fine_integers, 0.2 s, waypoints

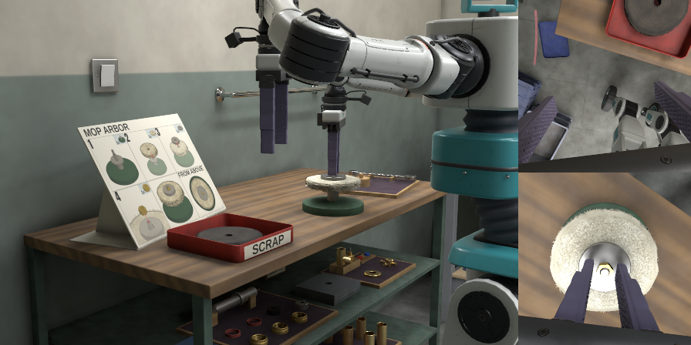R 538 -127 933, 0 0 -100, -47 88 0, 29. L 319 371 1075, 0 0 -100, 50 -86 0, 128. Base. Camera -477 1291 1227, 66 -73 -17, -74 -67 -1
53764,-12715,93255,-7570,30462,24,2905,31940,37118,107460,30325,8196,58,12800,0,0,0

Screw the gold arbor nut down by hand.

53778,-12750,93333,-14337,27924,49,2905,31943,37129,107444,30325,8197,54,12800,-1,0,3
